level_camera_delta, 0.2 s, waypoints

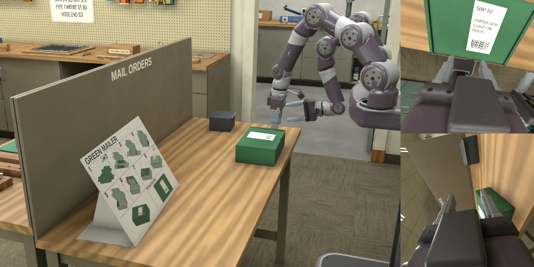R 410 613 2012, -93 20 32, 18 98 -7, 60. L 316 600 1807, -6 100 3, 33 -1 95, 60. Base. Camera 752, 0 34 94, 100 1 0

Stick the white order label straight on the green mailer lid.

R504496515500500500500 L509476461498500496500 B500500500
